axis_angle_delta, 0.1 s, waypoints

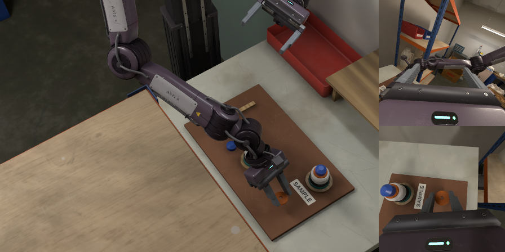R 598 -31 69, 53 20 -82, 35 -94 0, 36. L 316 58 378, 48 -88 -7, -82 -47 32, 110. Base. Camera 1231 -412 1429, -57 15 -81, 38 92 -10

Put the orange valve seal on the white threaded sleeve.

right position: -8.5 0.3 3.0; rotation: 0.00 -0.01 1.00 4.2; gripper: 2.6
left position: 0.0 0.0 0.0; rotation: 0.59 -0.66 0.46 0.1
base: 0.1 0.0 0.0
